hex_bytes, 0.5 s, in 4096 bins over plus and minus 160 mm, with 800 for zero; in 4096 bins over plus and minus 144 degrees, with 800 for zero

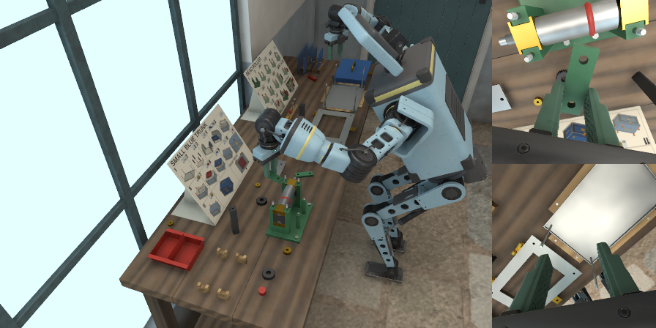R 384 828 1862, 0 100 0, 84 0 55, 50. L 22 884 1057, 0 100 1, -74 1 -67, 23. Base. Camera 1083, -4 62 78, 100 7 0

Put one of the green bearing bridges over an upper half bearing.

8008008008008008008C5B9FAC188E7FD8036B1E4D800800800
